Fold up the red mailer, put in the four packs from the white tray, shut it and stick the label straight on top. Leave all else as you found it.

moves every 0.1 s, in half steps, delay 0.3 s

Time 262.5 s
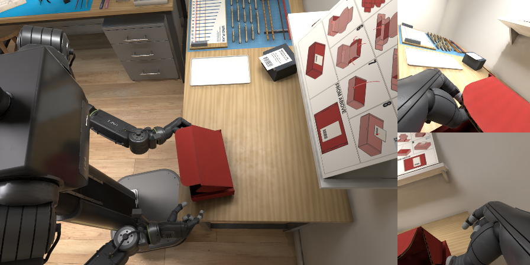C564 R475692279549545575587476457031t512509604i513570605m506536562r492534554l482533550e391653202 L475703349588542479477500403000t513468604i514456605m505462553r491464547l482465543e366676370

R512456556480448480500
R502476581480448480500
R495492597481448482500
R492500606480448483500
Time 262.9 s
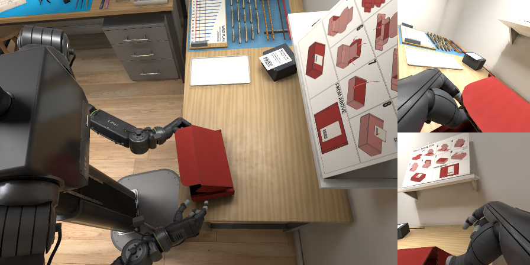C564 R480680282529551581592463490031t512509604i513570605m506536562r492534556l482533550e404644192 L475703349588542479477500403000t513468604i514456605m505462553r491464547l482465543e366676370

R492502609478448482500
R492504609478448482500
R492512590480456480500
R492522563484470482500
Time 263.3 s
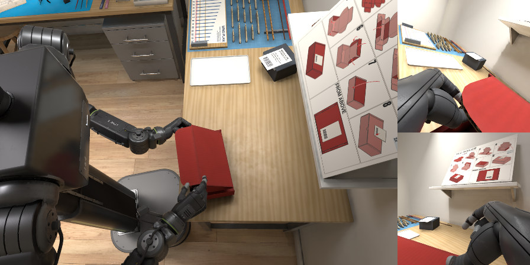C564 R479677298509558581585453524031t512509604i513570605m506536562r492534556l482533550e422645193 L475703349588542479477500403000t513468604i514457605m505462553r491464547l482465543e366676369

R492522536490484485500
R495514518
hold
Rt500499500
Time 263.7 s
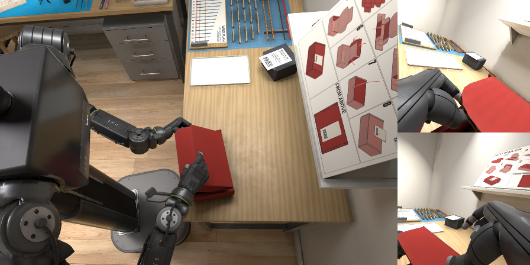C564 R477679314496567574570448550031t512509604i513570605m506536562r492534556l482533550e444644200 L475703349588542479477500403000t513468604i514457605m505462553r491464547l482465543e366676369

hold
Lt500487496
Lt500494498i502508497
Rt499499501 L500498500t500500499i500499500
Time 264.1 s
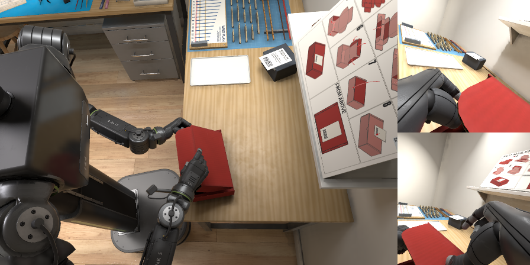C564 R477681316497569572566447553031t513510604i513570605m506536562r492534556l482533550e446645202 L475703349588542479477500403000t513468604i514457605m505462553r491464547l482465543e366676369

L500496500t500501500
L500494500t500502500i499499500
Rt499498500 Lt500502500i500499500
L499496501t500503500i500497500
L480494499t500509500i499488499m500500502r500500501l500500501
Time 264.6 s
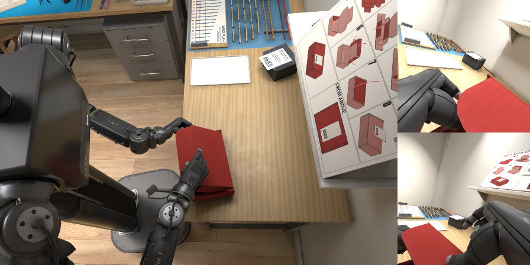C564 R477681316497569572566447553031t513509605i513570605m506536562r492534556l482533550e446645202 L475703348588542479477500403000t512470604i514454606m505462553r491464547l482465543e366676370

L455492497t500514501i499482499m500501506r500502505l500502504
L435490502503506500500t500518500i499481499m500501504r500501504l500501503
Rt498498499 L431490513509514498500t500519500i499483500m500501506r501502504l501502503e450466555
L445490535519528497500t500519500i500484500m500500505r501502503l501501503e463458594
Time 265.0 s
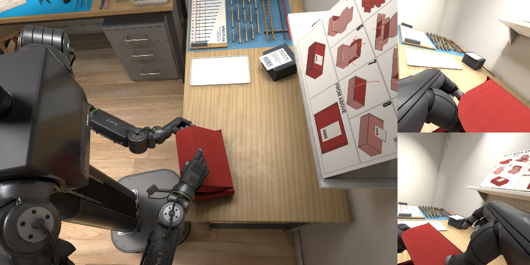C564 R477681316497569572566447553031t513509605i513570605m506536562r492534556l482533550e446645202 L474702348588542479476500403009t512476604i513447605m505462554r491464548l481465543e365676370

L465490557527542495500t500514500i500487500r500501503l501501503e481448629
L483490571533550495500t500506500l500500502e501438649
L495488573536556495500i500497500e518430650
R499500501 L513490563536556495500r500499501l500500501e536434634
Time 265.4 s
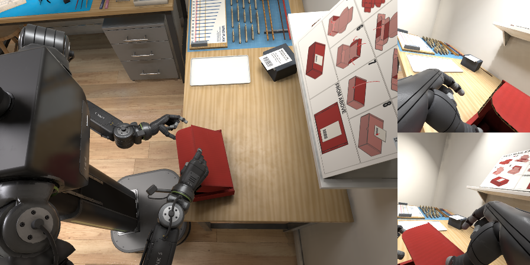C564 R477681316497569572566447553032t512508604i513570605m506536562r492534556l482533550e446645202 L463701351586543472466507406043t512499605i512424605m505463561r492467553l482468548e357670378

L534494547539558495500
Rt499500501 L555496532539558495500
L568496523539556495500
L575498519537556497500
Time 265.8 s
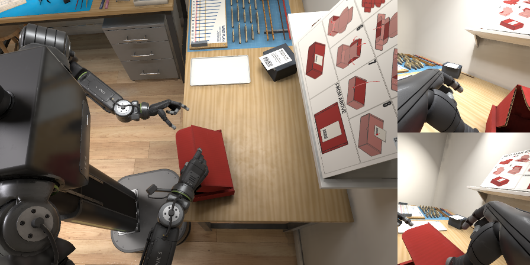C564 R477681316497569572566447553033t512508604i513570605m506536562r492534556l482533550e446645202 L463699363574549454437527427049t512502605i512419605m505463562r492467555l482468550e359659404

L577498515536556495500
L567498513531550496500
L551496503524538497500e577478536
Rt500501499 L537496499517528498500e603444556
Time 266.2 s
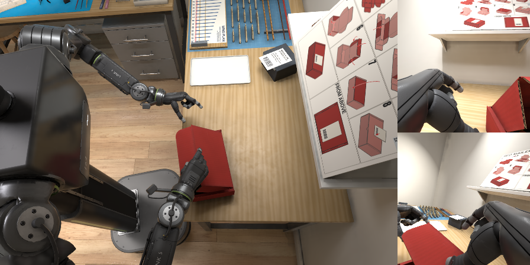C564 R477681316497569572566447553032t512508605i513570605m506536562r492534556l482533550e446645202 L474699366557559444418543462049t512502605i512419605m505463562r492466555l482468550e371653418

L528498505517520498500e611422562
L519500515516512500500e586430546
L508500515e545458524
L501498507504502502500
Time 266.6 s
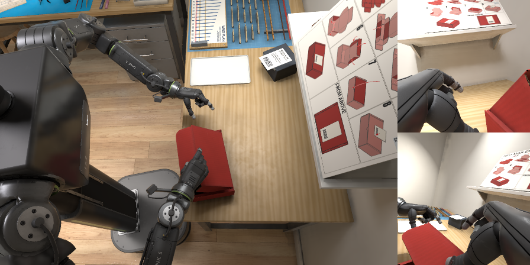C564 R477681316497569572566447553032t512509605i513570605m506536562r492534556l482533550e446645202 L483699366545567440413548489049t512502605i512419605m505463562r492466555l482468550e386649425

hold
Rt500500501
hold
hold
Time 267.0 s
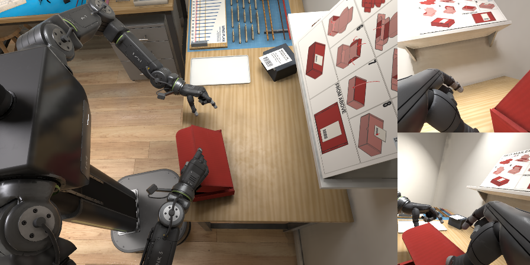C564 R477681316497569572566447553031t513509604i513570605m506536562r492534556l482533550e446645202 L485699369543570443413548494049t512502605i512419605m505463562r492466555l482468550e397640431

Rt499499500 L511498498512502508500
L520496496526504517500
L527494492535508522500
Rt499498500 L529496493537508524500
L529498496538508525500
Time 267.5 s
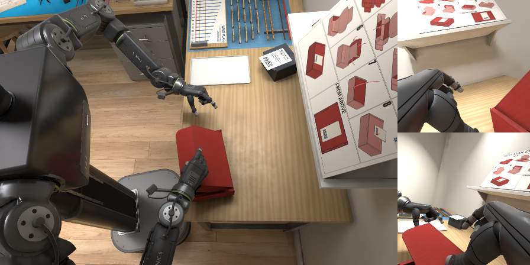C564 R477681316497569572566447553031t513510605i513570605m506536562r492534556l482533550e446645202 L486699369541572444412547496049t512502605i512419605m505463562r492466555l482468550e398640431

L527498497539508527500
L526498496540510524500
L527498492538514522500
L531500486534524518500e594442476
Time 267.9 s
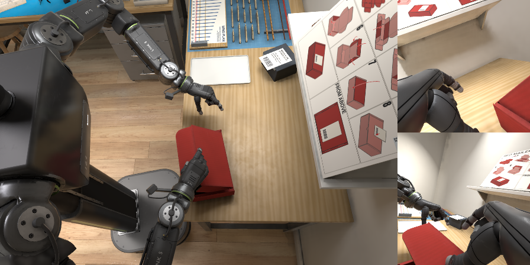C564 R477681316497569572566447553031t513509605i513570605m506536562r492534556l482533550e446645202 L491699368529587460406535508049t512502605i512419605m505463562r492466555l482468550e410633433

L534500478528532510500e587448471
L534498472521538503500e580452467
Rt499498499 L532498469516540500500e569460466
L529500469513544499500e569460460
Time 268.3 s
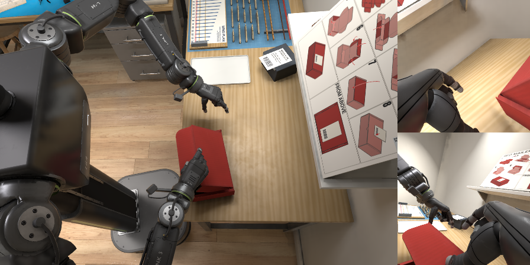C564 R477681316497569572566447553031t513509605i513570605m506536562r492534556l482533550e446645202 L496700367514597479404518522049t512502605i512419605m505463562r492466555l482468550e426623431

L529500466511544498500e569460455
Rt498498500 L529500466510544496500
L526502463510544496500
L522504459509544498500
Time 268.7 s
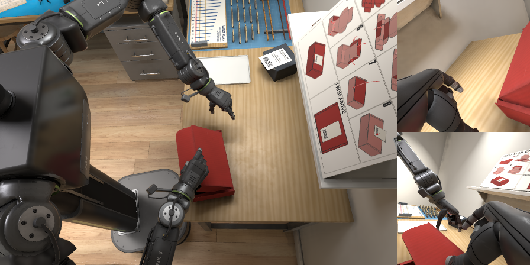C564 R477681316497569572566447553031t513509604i513570605m506536562r492534556l482533550e445645202 L502700363509599487413514547049t512502605i512419605m505463562r492466555l482468550e439615425

L519504452506544498500
L516506446503544500500
L511508440501546501500
L510510438500546500500
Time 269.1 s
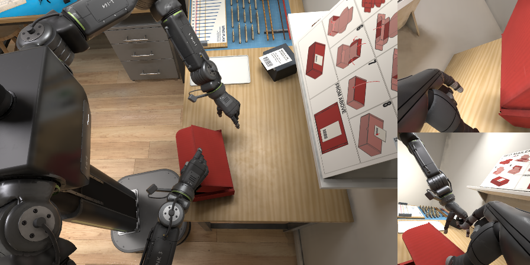C564 R477681316497569572566447553032t513509604i513570605m506536562r492534556l482533550e445645202 L507701356507599491430512570049t512502605i512419605m505463562r492466555l482468550e451609415

L508510437500546500500
L508510437500544500500
L507512438500542500500e529528437
Rt498498501 L501526441501538499500e519546449
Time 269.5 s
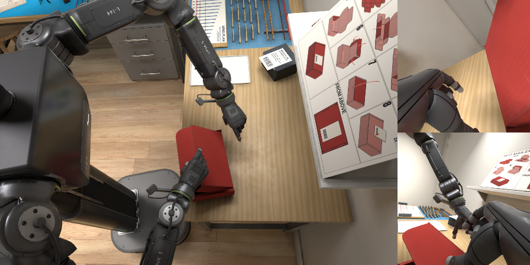C564 R477681316497569572566447553032t513509604i513570605m506536562r492534556l482533550e445645202 L510703346505599491452511587049t512502605i512419605m505463562r492466555l482468550e460606403

L492542448500530500500e511560458
L484558461499518499500e502570472
L479564473499508499500e491574490
L473548484
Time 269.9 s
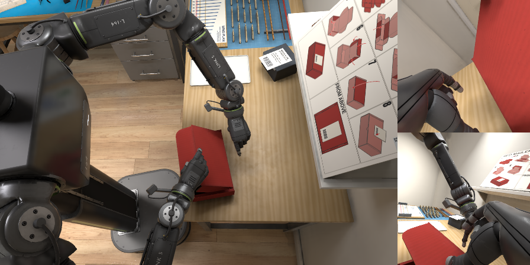C564 R477681316497569572566447553032t513509604i513570605m506536562r492534556l482533550e445645202 L511706335502599490477510597049t512502605i512419605m505463562r492466555l482468550e466610391

L471526491
L478508496
Rt499498499
L494500500
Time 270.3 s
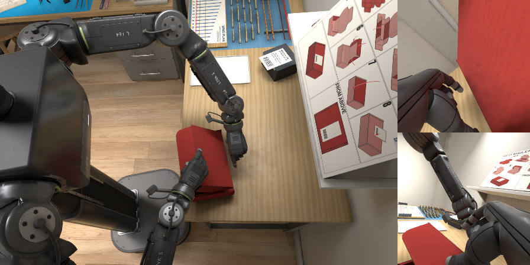C564 R477681316497569572566447553032t512509605i513570605m506536562r492534556l482533550e446645202 L508716329501599490485511598049t512502605i512419605m505463562r492466555l482468550e465622388

hold
hold
R492510499499506496500
R485518498496514493500
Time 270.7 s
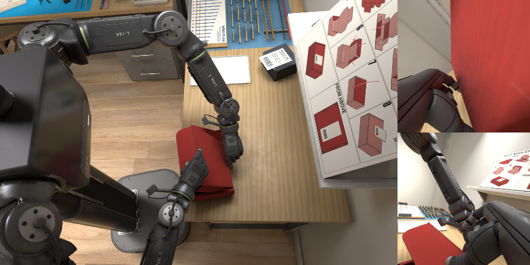C564 R477681316497569572566447553032t512508604i513570605m506536562r492534556l482533550e446645202 L505717328502599489485511598049t512502605i512419605m505463562r492466555l482468550e465623389

R482522497495520486500t499499500e473524505
R484518500493522480500e477524507
R491520502493516483500e481524509
R497526503495510488500e485524510 L500500500
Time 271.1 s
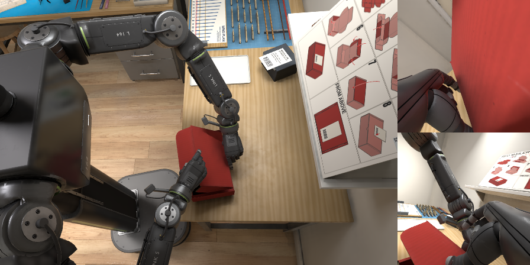C564 R476683315502570572567446551032t513509604i513570605m506536562r492534556l482533550e444647202 L505717328502599489485511598049t512502605i512419605m505463562r492466555l482468550e465623389

R501532501496504496500e488522511
R503534503496502498500e494518511
R507534505493504501500t497499500
R507532505489506502500
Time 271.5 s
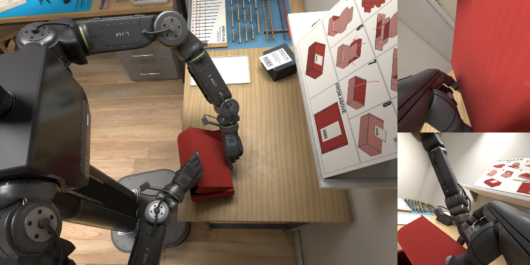C564 R475687315515572568567442547032t513508604i513570605m506536562r492534556l482533550e440651203 L505717328502599489485511598049t512502605i512419605m505463562r492466555l482468550e465623389

R508532506486506502500t496500500
R507532505483506505500t495501500 Li501500500
R505532506480508504500t494503500 Lt501500500
R504530504478508506500
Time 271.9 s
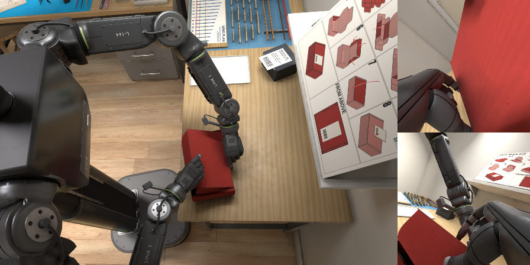C564 R476693316516575564568445548034t515506604i513570605m506536562r492534556l482533550e440653205 L506717328502599489485511598049t512502605i512419605m505463562r492466555l482468550e465623389

R503522503483506505500
Rt494504499
Rt494505499
Rt494506499
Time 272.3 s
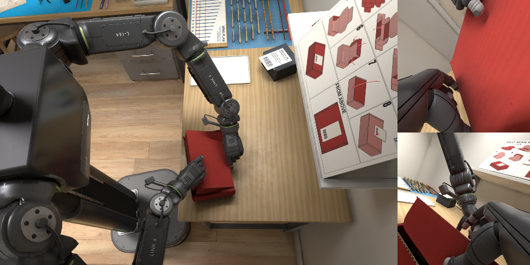C564 R477699316516582554573453550034t514506605i513570605m506536562r492534556l482533550e444654208 L506717328502599489485511598048t512502605i512420605m505463562r492466555l482468550e465623389

Rt494506500
Rt494506500m499500501 Li502500501
Rt494506500 Lt502500499
R500504500499500499500
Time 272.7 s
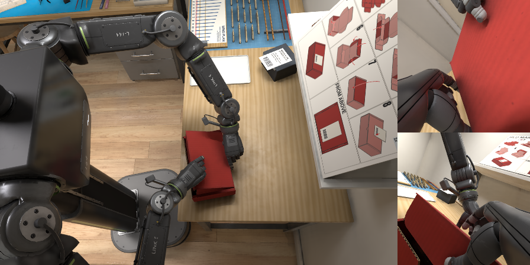C564 R477700316515584552573455551034t513507604i513570605m506536562r492534556l482533550e446654209 L506717328502599489485511598048t512502605i512419605m505463562r492466555l482468550e465623389

R501514501493500501500t494506499
R499524501486502505500
R497528503483504505500t494506499 L496500501
R492524499484504506500 Lt500501500i502501500
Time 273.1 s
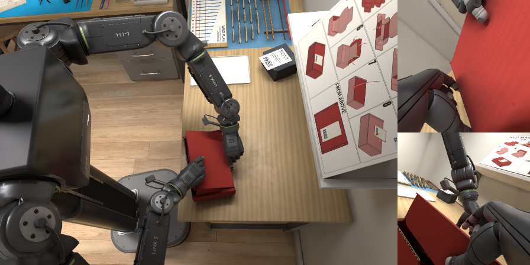C564 R477700316515584551573455551033t513508605i513570605m505537562r492534556l482533550e446654209 L506717328502599489485511598048t513502604i512418606m505463562r492466555l482468550e465623389

R483518499487502506500m501500501
R478514496488500508500e515496508
R478516496488500511500t497506500 Lt500500501i502501500
R480520499488500513500i500497501 Li501501500
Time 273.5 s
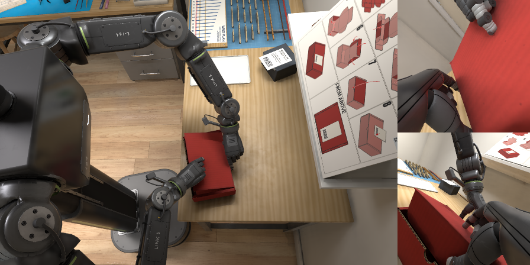C564 R476704316513589543576463553033t511508604i513571605m505537563r492534556l482533550e448655211 L506717328502599489485511598049t513502604i513419606m505463562r492466555l482468550e465623389

R483524499488500513500t503505500i501492501m500500499
R486526499489498512500t504507500i501488501m500500497r500500498l500500499
R489528499491498511500t504507500i501486500l500500498
R492528499m500500497r500500497 Li500499500
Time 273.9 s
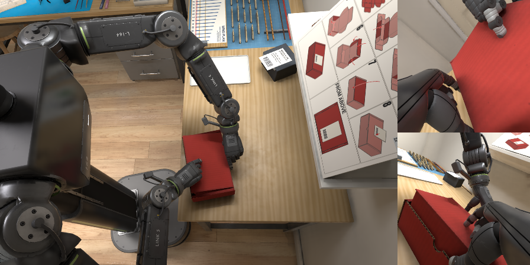C564 R472708315508593537578471555032t509512604i512576605m506537563r492534556l482533550e450654213 L505717328502599489485511598048t513503605i514420605m505463562r492466555l482468550e465623389

R494518500497500505500t500505499i500491499m500500497l501500498
Rt500506499i500492499r500500498l501501498
R497508500t500504499i501493499m500500497r499500498 Li499500500
Rt500501500i501494500r499500498l500501498
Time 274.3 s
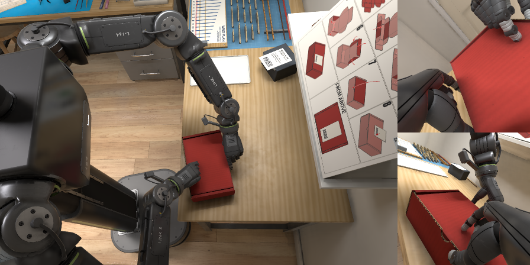C564 R471712315503594533579478557022t513517604i513566605m506537559r492534553l482533548e451655214 L505717328502599489485511598048t513502605i513420605m505463562r492466555l482468550e465623389

Rt499500500i500495500m500500499r500501499l500500499
Rt499499500i500496500m500500501l500500501
Ri500497500m500500502r500500501e473518500
Rm500500503r500500502l500500502e448532498
Rt500499500e431542500
Rm500500502r500500502e426544504
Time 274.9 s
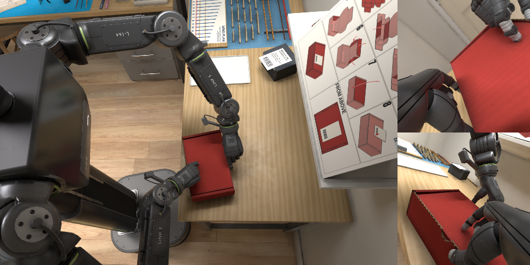C564 R470712315502594533580478557022t513518604i513568605m506537556r492535551l482534546e451655214 L505717328502599489485511598049t513502605i512419605m505463562r492466555l482468550e465623389

Rt500493500i500501500l500499501e424544508
R499506501t499500500i500497500m500500501e426542512 Li500501500
R500490500t500506500i501492500e450526510 L508482503t499494500i500507500
R501468499497498500500t501514498i501486499m500500498r500500498l500501499 L521462506t499489500i500512500
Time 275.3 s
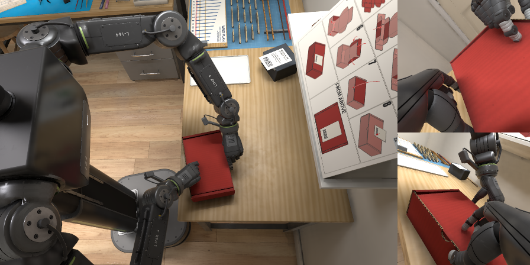C564 R470712315502594533580479557023t513516604i513568605m506537559r492535553l482534548e441661214 L505717328502599489485511598049t513502605i512419605m505463562r492466555l482468550e465623389

R512452492495486497500t501515497i501484497m500500497l501501498 L525438507500498500500t500490500i500511500
R524448484492472494500t499494501i499504501m500500503r500500502l500500501 L518426508499496499500t500491500i500511500
R532454479489462494500t499489502m500500502r500500502 L514428531495484491500t500491500i500512500
R535458477488460495500l500499502 L513440558490472482500t500492500i500505500
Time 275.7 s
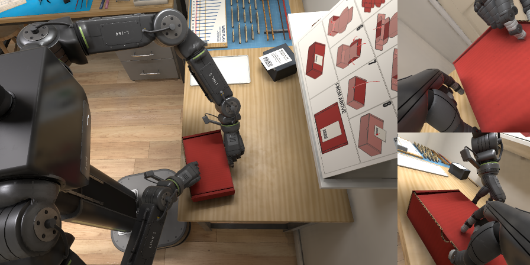C564 R471710315501595532579479557016t513520604i513560605m506537560r492534553l482533548e431666215 L507715328502599489485511598040t512497605i512426606m505463562r492466555l482468550e465621389

R535460477488458495500i500503500m500500502r500500501l500500501 L514458579487460477500t500491500i500505500
R537460478488458495500 L513472587485456474500t500500499i500505499
R537460478488458495500l500500501 L513478590483454472500t500500499i500502500
R537462475488458495500r500500501 L513480590483452472500t500499500i500501500
